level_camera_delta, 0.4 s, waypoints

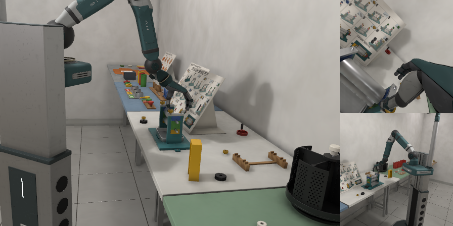R 64 362 1425, 10 100 3, 96 -10 26, 72, tips 19 -1 124, 21 87 126, 4 86 125. Base. Camera 1389, 2 26 96, 100 -6 0

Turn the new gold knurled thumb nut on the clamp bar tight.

R513500475501504500489t501511500i500500500m500500500 B500500500
